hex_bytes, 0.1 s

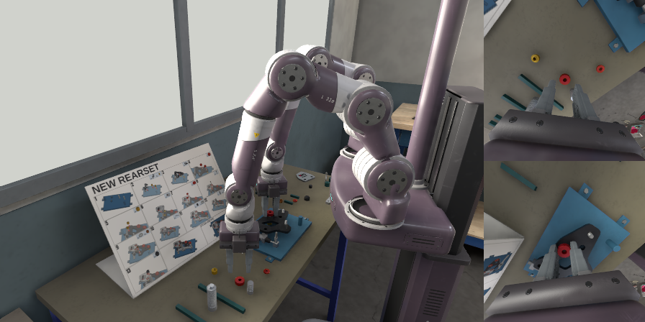R 96 563 892, 0 100 0, 99 0 15, 25. L -5 562 632, 0 100 1, 100 0 1, 35. Base. Camera 623, 0 39 92, 100 0 0

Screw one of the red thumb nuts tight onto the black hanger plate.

8008008007FF800AD9FFF800800800800800800A10800800800
